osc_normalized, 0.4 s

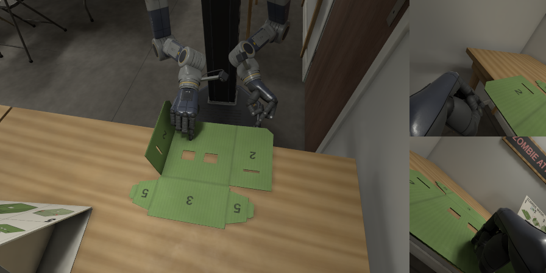R 545 -17 12, 55 -1 -83, 83 8 55, 0, tips 21 44 80, 17 48 125, 6 43 74, -10 40 66, -22 39 60. L 458 184 -8, 81 -17 -56, -24 -97 -5, 0, tips 21 -44 80, 18 -46 124, 6 -44 75, -10 -40 66, -22 -39 60. Base. Camera 921 129 601, -54 -15 -83, -16 99 -7

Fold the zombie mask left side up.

[0.000, 0.000, 0.000, 0.000, 0.000, 0.000, 1.00, 0.000, 0.000, 0.000, 0.000, 0.000, 0.000, 0.000, 0.000, 0.000, 0.000, 0.000, 0.000, 0.000, 0.000, 0.000, 0.254, -0.012, -0.056, -0.078, -0.004, 0.080, 1.00, 0.000, 0.000, 0.000, 0.000, 0.000, 0.000, 0.000, 0.000, 0.000, 0.000, 0.000, 0.000, 0.000, 0.000, 0.000, 0.000, 0.000, 0.000]
